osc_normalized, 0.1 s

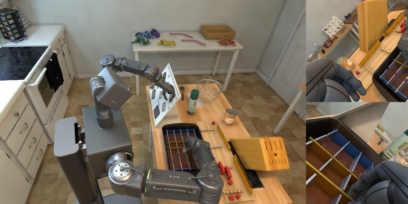R 502 11 951, 2 12 -99, 27 96 13, 1, tips 13 33 104, 20 46 106, 5 47 106, -8 36 47, -19 35 43. L 442 228 1173, 5 -3 -100, -90 43 -6, 9, tips 13 -29 104, 20 -50 106, 5 -50 105, -8 -33 55, -18 -33 50. Base. Camera 41 -575 1894, 27 72 -64, 94 -33 3

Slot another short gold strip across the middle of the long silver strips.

[0.000, 0.000, 0.000, 0.000, 0.000, 0.000, 0.86, 0.000, -0.009, 0.002, -0.001, 0.010, 0.002, 0.000, 0.012, 0.000, 0.000, 0.000, 0.000, 0.000, 0.000, 0.000, 0.000, 0.000, 0.000, 0.000, 0.000, 0.000, 0.78, 0.000, 0.000, 0.000, 0.000, 0.000, 0.000, 0.000, 0.000, 0.000, 0.000, 0.000, 0.000, 0.000, 0.000, 0.000, 0.000, 0.000, 0.000]
